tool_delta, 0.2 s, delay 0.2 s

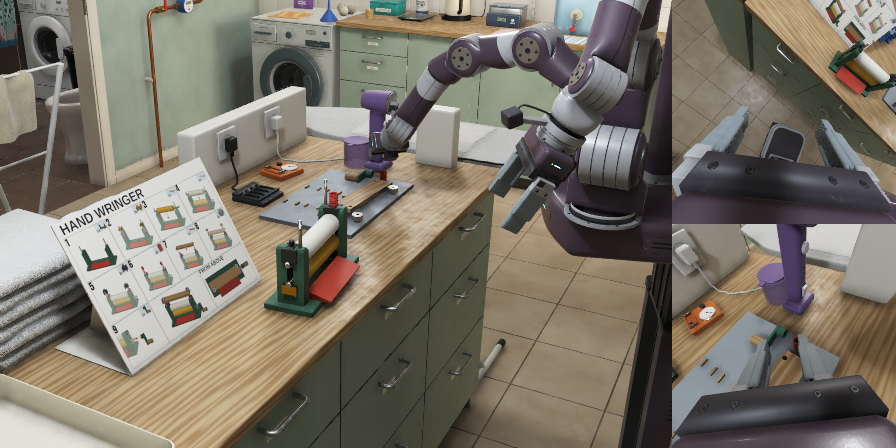R 126 722 2129, -17 58 80, 98 -1 22, 40. L 262 472 1146, -47 87 14, -1 -16 99, 94. Base. Camera 836, 0 40 92, 100 0 0

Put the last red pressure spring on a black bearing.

R519524546490501507500 L500501500500500500500
